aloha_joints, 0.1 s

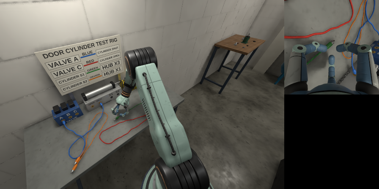R joints 34 46 93 -140 -61 97, 461 -162 43, 7 57 -82, 92 28 28, 27, tips 0 -21 132, 19 11 133, -19 11 133. Torso joints 305. Base. Camera 19 143 704, 44 -59 -68, -80 -59 0
[0.585, 0.797, 1.620, -2.448, -1.071, 1.697, 0.19, 0.000, -0.021, 0.132, 0.019, 0.011, 0.133, -0.019, 0.011, 0.133, 0.305, 0.000, 0.000, 0.000]

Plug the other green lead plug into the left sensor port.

[0.560, 0.822, 1.643, -2.417, -1.022, 1.675, 0.19, 0.000, -0.022, 0.133, 0.019, 0.011, 0.133, -0.019, 0.011, 0.133, 0.305, 0.000, 0.000, 0.000]
